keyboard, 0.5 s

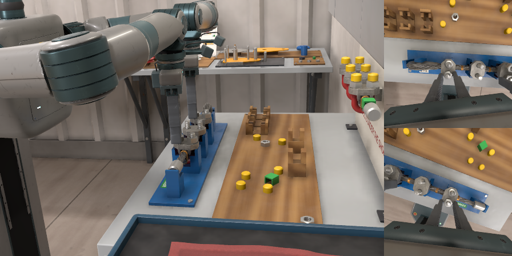R -60 355 985, 0 100 0, 0 0 -100, 32. L -20 356 1172, 0 100 0, 0 0 -100, 32. Camera 447, -2 33 95, 100 6 0

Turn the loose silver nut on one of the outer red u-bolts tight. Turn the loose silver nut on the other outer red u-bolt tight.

R> s2 q13 x32 L> s1 q13 x32
